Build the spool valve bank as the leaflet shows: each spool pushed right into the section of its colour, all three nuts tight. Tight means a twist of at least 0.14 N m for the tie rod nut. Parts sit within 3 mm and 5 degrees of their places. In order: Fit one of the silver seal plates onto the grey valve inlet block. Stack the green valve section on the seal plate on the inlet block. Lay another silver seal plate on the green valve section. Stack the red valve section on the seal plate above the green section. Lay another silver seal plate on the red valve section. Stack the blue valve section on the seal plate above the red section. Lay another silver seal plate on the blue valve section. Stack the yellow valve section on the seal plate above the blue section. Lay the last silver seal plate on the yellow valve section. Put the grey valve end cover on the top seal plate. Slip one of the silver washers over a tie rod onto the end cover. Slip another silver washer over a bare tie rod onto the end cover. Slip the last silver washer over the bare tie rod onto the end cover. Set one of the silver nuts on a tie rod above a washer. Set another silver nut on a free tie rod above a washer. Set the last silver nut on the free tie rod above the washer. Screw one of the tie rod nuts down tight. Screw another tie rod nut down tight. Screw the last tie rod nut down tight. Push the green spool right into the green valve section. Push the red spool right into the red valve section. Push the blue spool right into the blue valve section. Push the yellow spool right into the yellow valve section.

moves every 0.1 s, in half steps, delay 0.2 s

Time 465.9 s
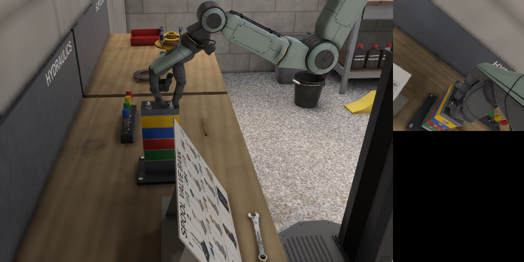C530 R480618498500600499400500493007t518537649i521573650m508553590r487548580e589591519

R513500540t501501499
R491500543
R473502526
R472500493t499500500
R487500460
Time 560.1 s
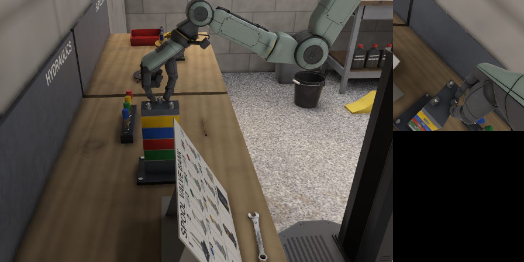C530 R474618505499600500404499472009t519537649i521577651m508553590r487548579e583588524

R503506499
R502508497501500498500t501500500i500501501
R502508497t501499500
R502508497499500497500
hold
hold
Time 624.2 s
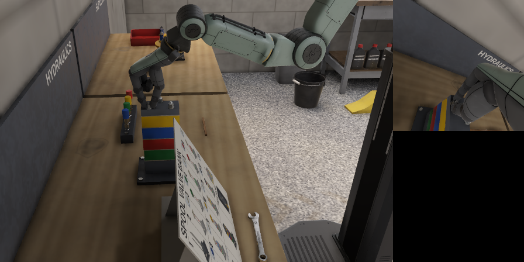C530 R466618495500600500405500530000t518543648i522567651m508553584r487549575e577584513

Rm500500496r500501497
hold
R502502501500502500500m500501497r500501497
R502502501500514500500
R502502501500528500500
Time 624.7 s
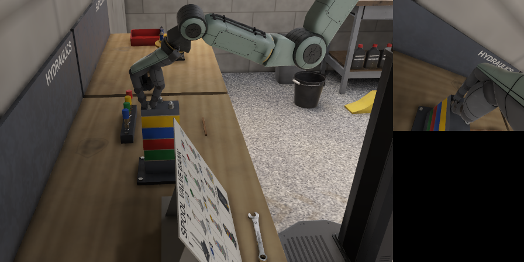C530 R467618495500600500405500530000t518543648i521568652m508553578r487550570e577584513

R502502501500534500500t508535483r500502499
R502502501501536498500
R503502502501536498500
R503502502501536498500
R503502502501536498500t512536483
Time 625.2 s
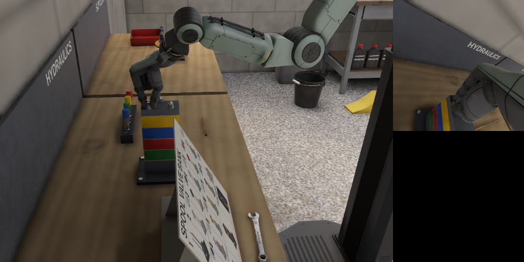C530 R466618495499600500416500555000t515544647i522567652m508554576r487552568e574582509

R505502503501536498500
R506502501500534500500t515536483
R506502501501536498500
R508502502501536498500t518536483
R508502502501534498500
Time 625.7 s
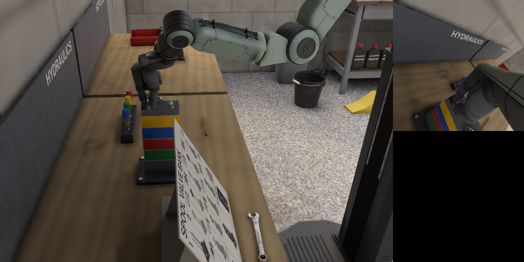C530 R466618495499600500439499579000t511544647i523566651m508554576r487552568e569577504

R508502502501522498500
Rt520535483
hold
R510508499499500497500t521535483i508462479
R508520498t508524489i506470482
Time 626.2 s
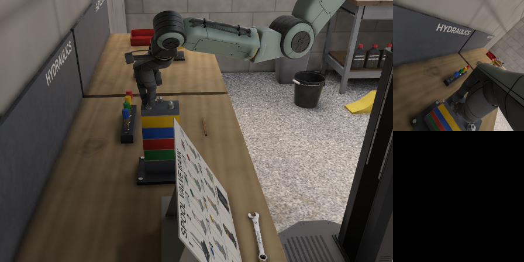C530 R466616495498600500455499589000t513548645i523558649m508554576r487552568e563572501

Rt508515494i504481489m500500503r500498502
R508516498t507498502i499503499m500499508r500497508
R509512496t508486505i497519502m500499510r500498507
R508508498t507484505i497519503m500500507r500498508
R507506500t507487504i497518503m500500506r500499506
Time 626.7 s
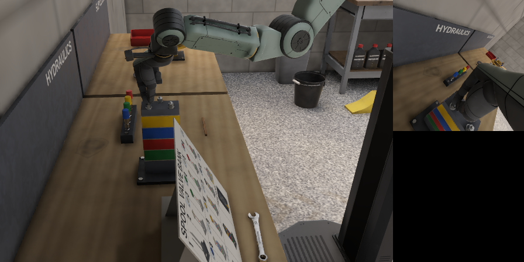C530 R466616495499600500455499589000t512552644i523558648m508553582r487549573e563572501

Rt502494501i499511501m500500503
Rt501498500i500503500
Ri500499500
hold
hold
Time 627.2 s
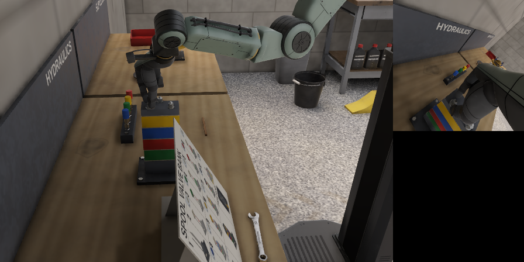C530 R467616495500600500455500589010t520537649i521578650m508553589r487548580e564573501

R499500502500478500500t500501500i500498499
R499500502500454500500t500505499i501494498m500500499r500500499
R501502503500438500500t500501500i500499500m500500501r500500499
R499502502499428502500t500502500i500499500m499500500
R500502500499434502500t500507498i501493498m500500498r500500498
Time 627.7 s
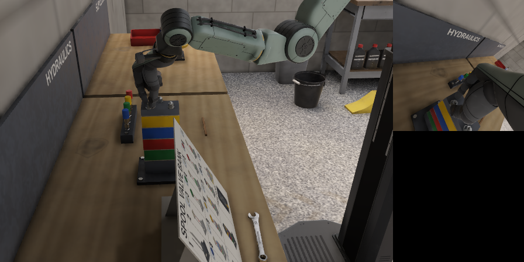C530 R467616495500600500440500580006t520538648i521574649m508553589r487548580e567576503

R499502502499448502500t500499500i500501500m500500501r500500501
R499504502500468500500m500500501
R500508500i499505502
Rt500498501
R501504498
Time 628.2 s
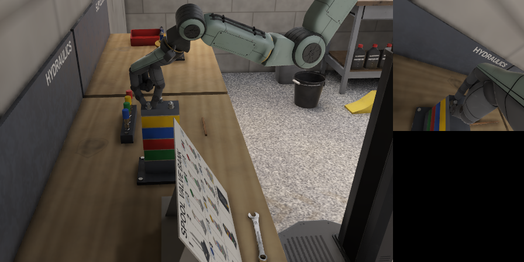C530 R467617495500600500408500539005t520539648i521574650m508553590r487548580e575583511

R500502500
hold
hold
R500502500t500502500i500498500
R500504500t500505500i501494500
Rt500506500i501494500
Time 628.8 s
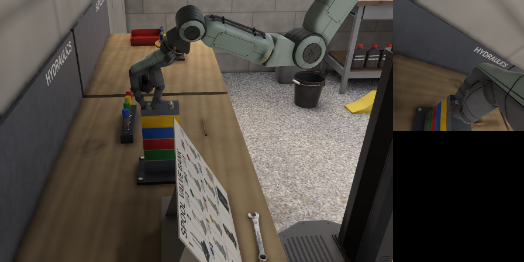C530 R467618495500600500408500539007t520538649i521574650m508553590r487548580e576583511

Rt500501500i501493500
Ri501493500
Rt500509497i501491497r500500499
Rt502525491i504478490m500500497r500500497
Rt504538483i507466481m500500496r500500496
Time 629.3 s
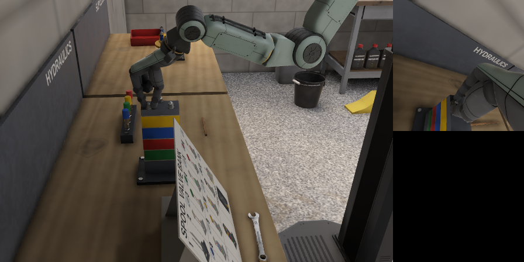C530 R466618495499600500408499539002t520540649i522568652m508553590r487548580e576583511

R503504499498502499500t505541481i508463479r500500496
R503502499498514499500m500500496r500500496
R501502498500526500500m500500496r500500497
R500502500501530498500t506539482m500500496r500500497
R502502501501532498500m500500496r500501497
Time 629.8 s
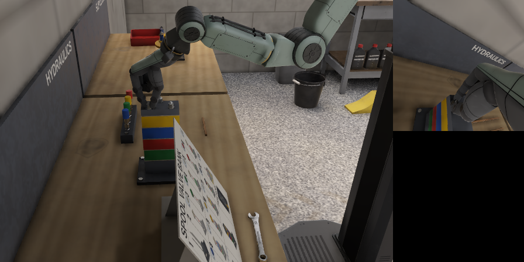C530 R466618495499600499411500546000t518542648i522567650m508553584r487548574e575583511

R502502501501534498500
R503502499501532498500t509539481i507464480m500500496r500501497
R504502500500532500500
R503502502500534500500t512539482m500501497r500501498
R503502502499534497500
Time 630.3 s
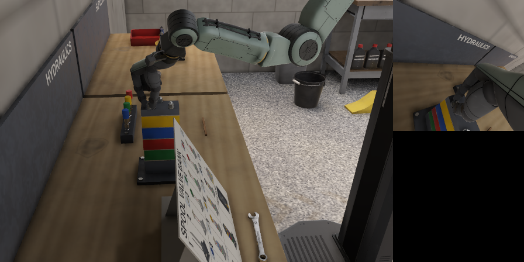C530 R466618495499600500429500571000t514543648i523566650m508553578r487550570e571579506

R504502500499532497500t514539482r500502499
R504502500501532498500
R504502500501530498500t517538482i506465481
R504502500501520498500
Rt520538482
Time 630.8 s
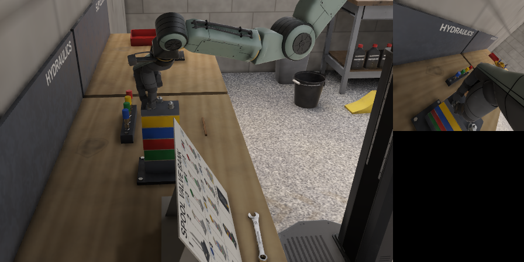C530 R466618495499600500454500589000t511544647i524565650m508554576r487552568e565574502

hold
hold
R502498501500500500500t521539482i506466482
hold
Rt522539481i506467482
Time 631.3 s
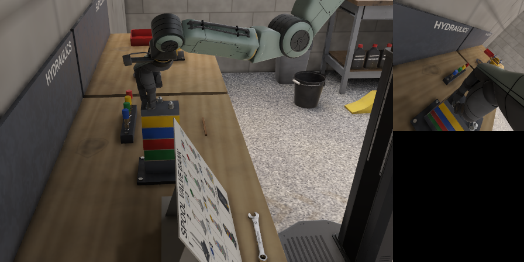C530 R466618495499600500459499591000t511544647i523565650m508554576r487552568e562572501

hold
R500500500500500500500t523540481
hold
hold
Rt523540480
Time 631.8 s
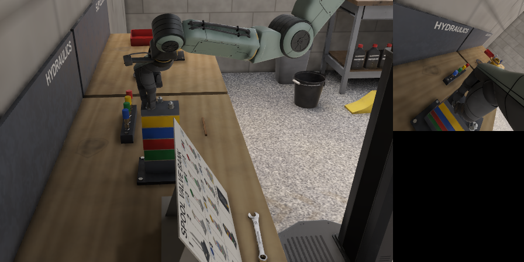C530 R466618495498600501458499591000t512543648i523566650m508554576r487552568e563572501

Rt517529489i504475489
R503500499499502497500t506509498i501493497
R504500500t500499500i501500500
Ri501500500
Ri499500500
Rt501499500i499501500
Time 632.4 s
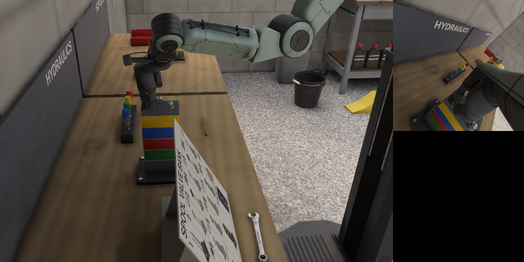C530 R466618495499600500459500591000t511542648i523568650m508554576r487552568e562572501

Rt501497500i499503499
Rt504493500i499507499m500500502r500498504
Rt505495500i498507499m500501505r500497507
Rt505498501i497507500m500500506r500497508
Rt503501501m500496507r500499507
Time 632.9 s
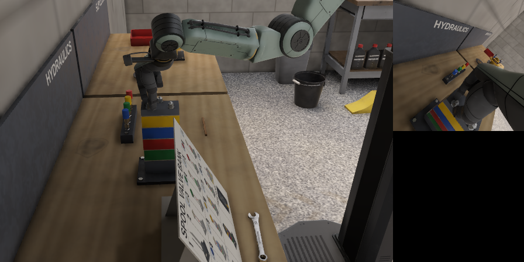C530 R467618495500600500459500591008t514537648i522573649m508554577r487550570e562572501

R500498500t503501501i500500501m500498507
R500496500t502501500m500500506r500500503
R500494500i500498500
R500492500i500498500m500501502
hold
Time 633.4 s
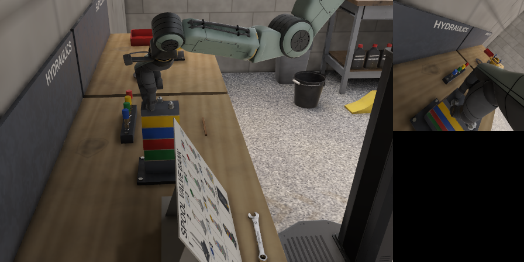C530 R467618495500600500459500591009t519537649i521577650m508552588r487548579e563572501

Rm500500501
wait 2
R502484501498498499500
R502468501498494499500
R509470501500482500500
R518482501500470500500
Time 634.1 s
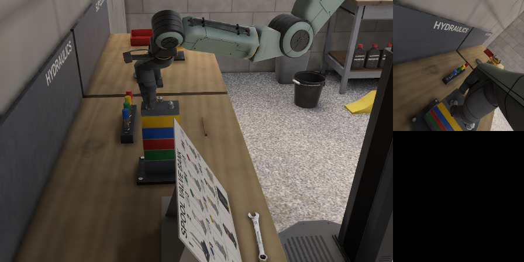C530 R467617495500600500459500591008t519537649i521576650m508553589r487548579e562572501

R530488501501458498500
R538486502501450498500
R540492503500444500500
R539498505500444500500
R537506504500444500500
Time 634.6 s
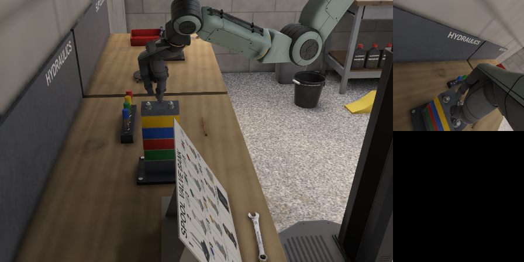C530 R473610495501600500432501573008t519537649i521576650m508553589r487548579e572580505

R530512504497446501500
R521516503497452501500
R514520504500462500500
R506528501500476500500
R502532501498490499500
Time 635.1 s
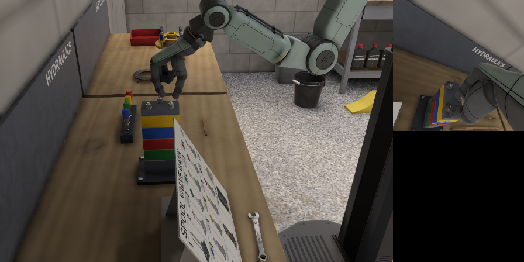C530 R482611496500600500404500530008t519537649i521576650m508553589r487548579e587589515

R501522498
hold
R500500500
hold
R500500500500498500500t500501500i500499500
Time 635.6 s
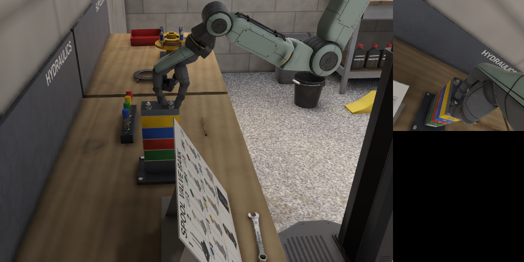C530 R483617496501600500402501519008t519537649i521576650m508553589r487548579e590591517

R500500500500482500500t501503499i501496499
R500500500500464500500t500501500i500499500
R499498502500448500500
R499498502499440502500
R499498502499446502500
R499500502499460502500
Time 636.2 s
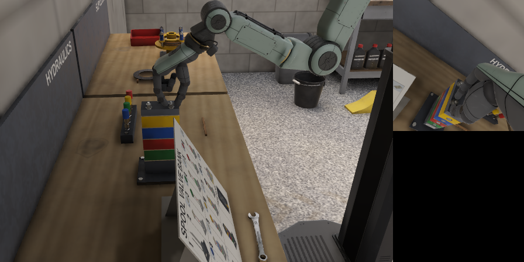C530 R483617496501600500400501493006t519538648i521574650m508553589r487548579e590591519

R500502500500480500500
R500506500500494500500
R500506500
hold
R500502500
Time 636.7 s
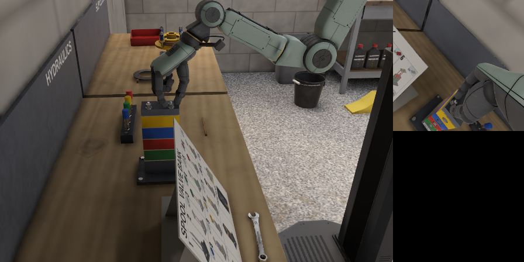C530 R482617496500600500407500463007t519538649i521575650m508553589r487548579e589591522

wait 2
R500502500t500501500i500498500
Rt500504500i501495500
Rt500504500i501495500
R502504501t500504500i501494500
Rt500499500i501494500
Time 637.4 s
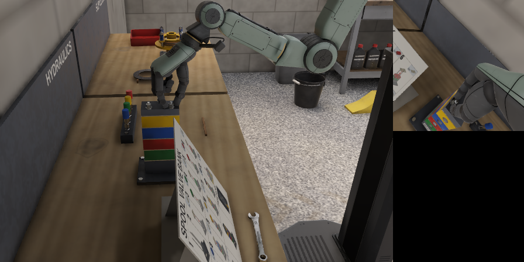C530 R482618496499600500407499463003t519540649i521572651m508553589r487548579e589591522

Rt500507498i501491497
Rt502522492i504477490m500500497r500500497
Rt504535484i507465481m500499496r500500496
R503504499501502498500t505538482i507463480
R503502499501514498500m500500496r500500497
